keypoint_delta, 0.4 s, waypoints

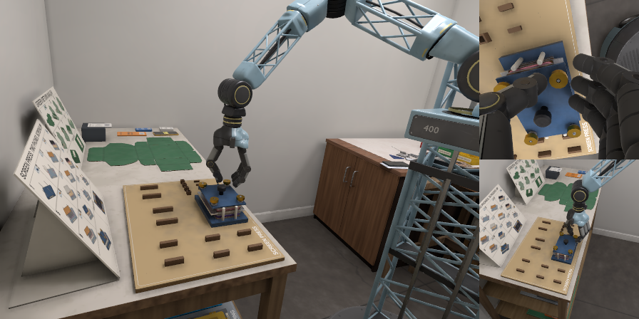R -6 372 900, 0 100 0, 99 0 11, 30, tips 0 -28 176, 30 25 178, 0 26 178, -30 25 178. Camera 472, 3 32 95, 100 -9 0

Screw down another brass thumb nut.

R500507500506501491493501510t500500500i500500500m500500500r500499500
